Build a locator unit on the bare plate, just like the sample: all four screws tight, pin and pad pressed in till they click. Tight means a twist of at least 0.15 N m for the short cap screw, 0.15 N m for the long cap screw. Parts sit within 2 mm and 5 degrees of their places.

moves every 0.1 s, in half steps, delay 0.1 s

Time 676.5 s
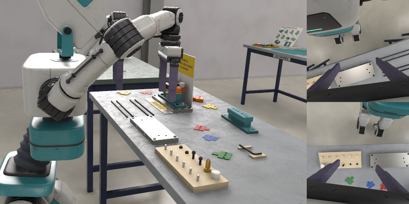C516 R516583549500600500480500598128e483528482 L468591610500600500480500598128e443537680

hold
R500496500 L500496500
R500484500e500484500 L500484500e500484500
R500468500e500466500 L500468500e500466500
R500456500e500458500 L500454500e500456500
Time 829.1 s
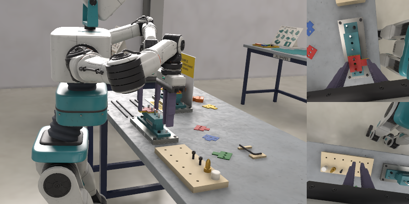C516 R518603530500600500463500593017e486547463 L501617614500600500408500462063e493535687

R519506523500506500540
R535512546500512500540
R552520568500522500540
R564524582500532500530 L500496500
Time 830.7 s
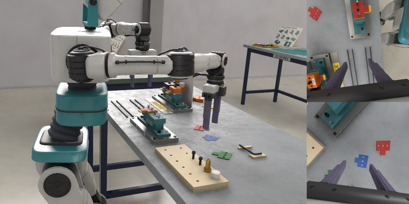C516 R565625592499600500554501584083e525552529 L489603670500600499408500462075e439546725

R507522505 L480498600
R504508501501500498500 L482498588
L487498570
L492500553
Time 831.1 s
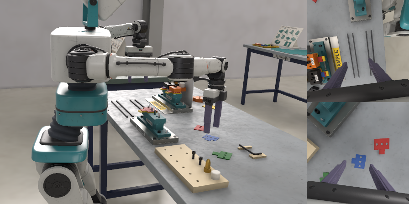C516 R566628593500600500555500584083e525554531 L485603689500600499408500462075e422554726

L495500528502500501500
L499500508
hold
hold
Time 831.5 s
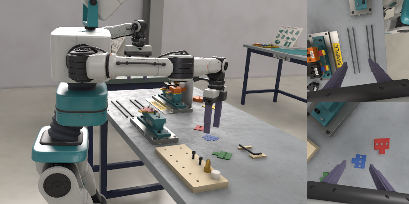C516 R566628593500600500555500584083e525554530 L485603692500600500408500462075e420555726

R499524502
R499548504500498500500
R500550504
R501536503
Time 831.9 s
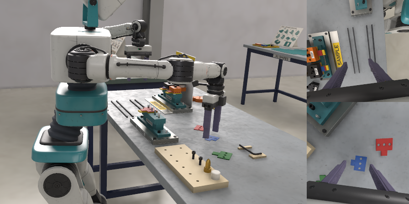C516 R566636593500600500554500584083e525558532 L485603692500600500408500462075e420555726

R499518502
R500506500
hold
R500504500500500500460
R498504499500500500460
R498504499500500500460
hold
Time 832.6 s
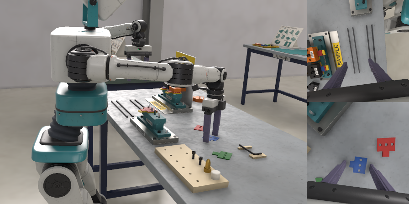C516 R566638593500600500554500584083e525559532 L485603692500600500408500462075e420555726

hold
R500504500500500500460
R500504500500500500490
R500504500500500500490
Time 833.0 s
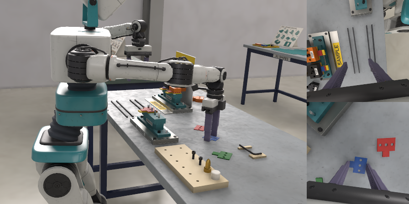C516 R566638593500600500554500584058e525559532 L485603692500600500408500462075e420555726

R500504500500500500490
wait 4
R496474505500498500500
R487446516500496500500
R470432544500492500500
R450434573500488500500
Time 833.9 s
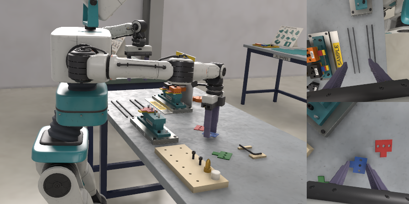C516 R564631596500600500552500585058e525554533 L485603692500600500408500462075e420555726

R440442586498484499500
R437448589499482502500
R437452589499482502500
R439454588500484500500
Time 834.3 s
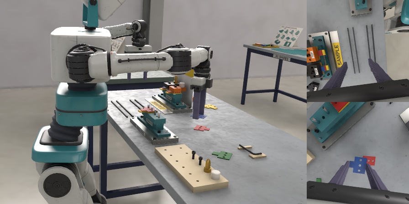C516 R551618615500600499541501591058e522548548 L485603692500600500408500462075e420555726

R445458579503486499500
R453464565503488499500
R465472551502492501500
R474480539500496500500
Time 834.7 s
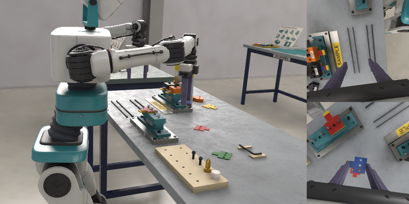C516 R539609632500600500531500595058e517544561 L485603692500600500408500462075e420554726

R485490522500498500500
hold
hold
hold
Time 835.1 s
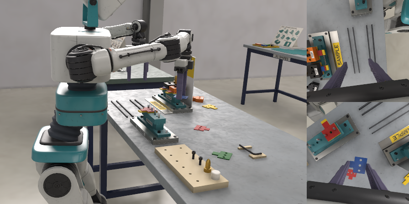C516 R537607636500600500530500595058e516544563 L485603692500600500408500462075e420555726

B500500496
B500500489
B500500482
B500500475
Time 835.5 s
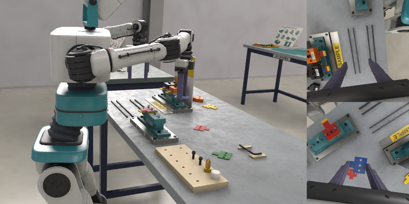C516 R538607633500600500532500595058e515544560 L487603691500600500407500464075e425555726

R501500498 B500500467
B500500460
L502500499 B500500454
B500500448
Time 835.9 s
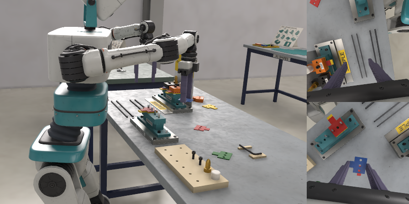C516 R542607620500600500543500590058e511544549 L498603684500600500403500474075e442554725

B500500442
B500500437
R500500498 B500500432
B500500429
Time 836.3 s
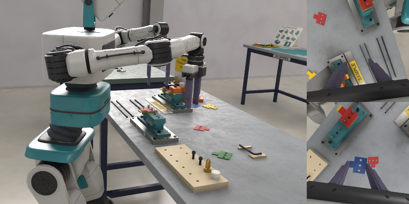C516 R546607598500600500559500581058e502544533 L515603668500600500400500493075e468554719

L500500498 B500500426
B500500423
B500500420
B500500419
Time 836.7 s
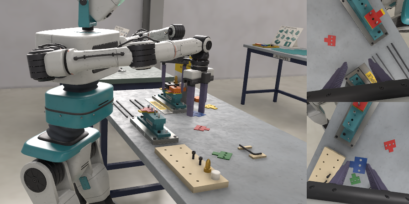C516 R545607569500600500576500565058e487544516 L532603645500600500401500516075e499554705

B500500419
B500500420
B500500421
B500500422
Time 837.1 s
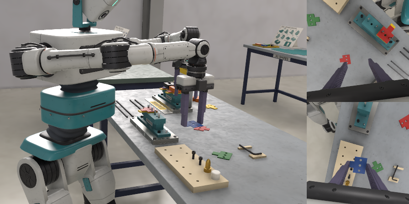C516 R537607540500600500590500544058e468544503 L543603616500600500409500540075e526554683

B500500424
B500500427
B500500431
B500500435
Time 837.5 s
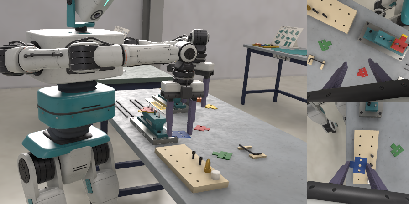C516 R523607515500600500598500522058e447544496 L546603588500600500420500561075e545554658

B500500440
B500500446
B500500451
B500500457
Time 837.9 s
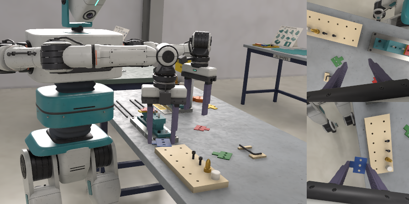C516 R508607498500600500600500504058e431544493 L545603566500600500433500574075e555554636

L502500501 B500500464
R502498501 B500500472
L500500503 B500500479
R500500503 B500500486
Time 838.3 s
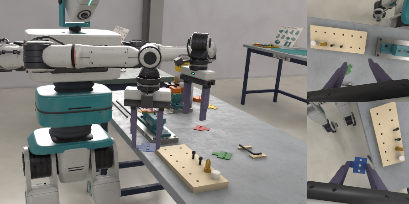C516 R499607490500600500600500493058e423544493 L542603554500600500441500581075e559554624

R502500501 B500500493
B496500498
B488500500
B477500501
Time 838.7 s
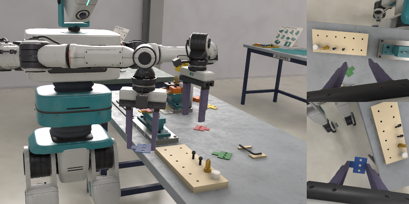C516 R497607490500600500600500491058e421544496 L541603553500600500442500582075e559554624

R498498503 B467500501
B458500500
B450500500
B443500500
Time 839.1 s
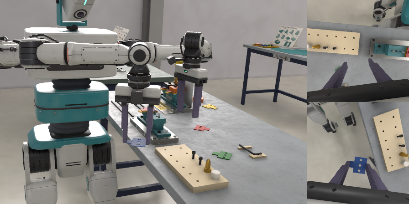C516 R491607505500600500600500491058e415544512 L535603568500600500442500582075e552554641

B439500501
B436500501
B435500501
B436500500
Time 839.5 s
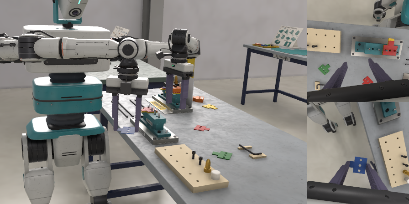C516 R481607531500600500600500492058e404544539 L525603594500600500442500582075e542554668

B439500500
B444500501
B449500501
B456500500
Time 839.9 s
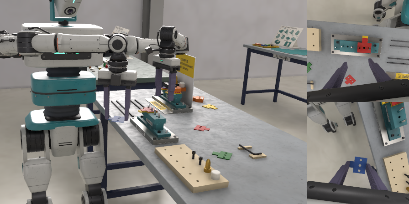C516 R471607556500600500600500492058e395544563 L515603620500600500442500581075e532555692

B465500500
L501500498 B476500500
B486500500
R501502498502500501500 B495500502
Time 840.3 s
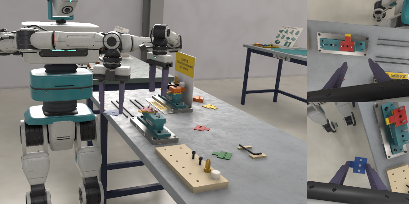C516 R466607570500600499600500492058e391544574 L510603633500600500442500581075e528555704

B500500511
B501500525
L500500503 B500500539
R502498504 B499500552
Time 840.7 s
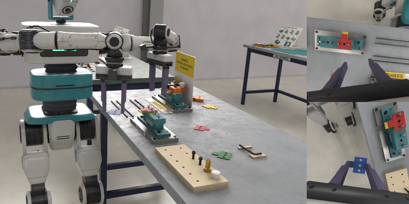C516 R471607574500600500600500497058e398544574 L511603639500600500438500578075e525555713

L500500503 B499500561
B500500567
B500500569
B500500567
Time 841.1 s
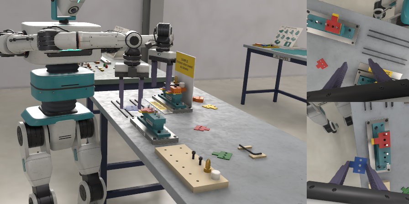C516 R488607591500600500599500517058e417544577 L515603663500600500424500565075e513555739

B500500561
B500500552
B500500541
B500500528
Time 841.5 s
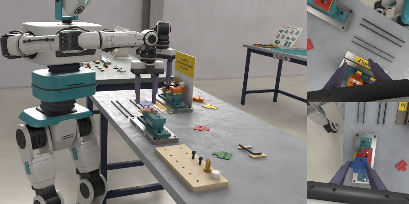C516 R500607609500600500594501534058e431544582 L513603685500600500413500550075e499555758

R501500497 B500500513
R500500496 L501500497
hold
hold
